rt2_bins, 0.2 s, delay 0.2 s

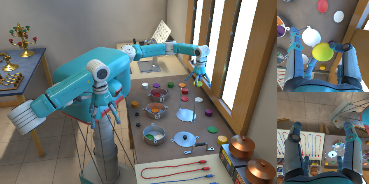R 313 -301 1163, 0 0 -100, 0 100 0, 126, tips 0 -73 123, 72 0 123, 0 72 123, -72 0 123. L 485 418 1003, 0 0 -100, -7 100 0, 50, tips 0 31 123, 81 0 120, 0 -33 123, -76 0 122. Base. Camera 840 -863 1761, -45 71 -54, 85 52 -3

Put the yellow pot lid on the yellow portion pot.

0 128 128 128 128 128 128 0 128 128 128 128 128 128 128 128 128 128 128 128 128 128 128 128 128 128 183 128 128 128 128 128 128 128 128 128 128 128 128 130 132 106
